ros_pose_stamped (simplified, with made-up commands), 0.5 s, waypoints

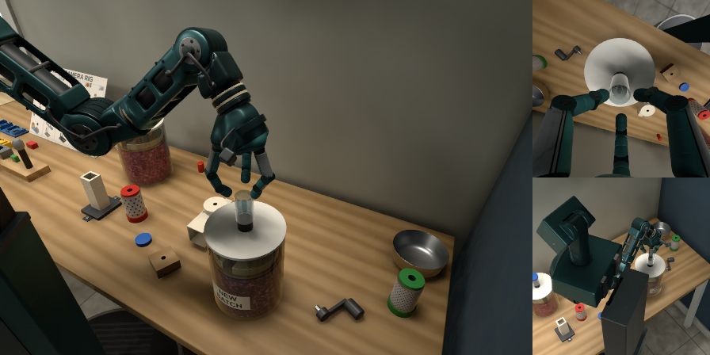R -44 -509 304, 1 0 -100, 63 77 1, 41, tips 0 -29 152, 25 15 152, -25 14 153. Base. Camera -533 -532 671, 81 -3 -58, -4 -100 0
pose: {position: {x: -0.0442, y: -0.5086, z: 0.3038}, orientation: {x: 0.337, y: 0.942, z: 0.003, w: 0.004}}
gripper: {position: 0.0412}
thumb: {thumb_x: 0.0000, thumb_y: -0.0287, thumb_z: 0.1523}
index: {index_x: 0.0254, index_y: 0.0147, index_z: 0.1523}
middle: {middle_x: -0.0247, middle_y: 0.0143, middle_z: 0.1528}
base: {forward: 0.0000, left: 0.0000, turn_left: 0.000}

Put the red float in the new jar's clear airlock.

pose: {position: {x: 0.0742, y: -0.4712, z: 0.3021}, orientation: {x: 0.209, y: 0.978, z: 0.002, w: 0.001}}
gripper: {position: 0.0363}
thumb: {thumb_x: 0.0000, thumb_y: -0.0269, thumb_z: 0.1520}
index: {index_x: 0.0223, index_y: 0.0131, index_z: 0.1521}
middle: {middle_x: -0.0227, middle_y: 0.0138, middle_z: 0.1526}
base: {forward: -0.0003, left: 0.0000, turn_left: 0.001}
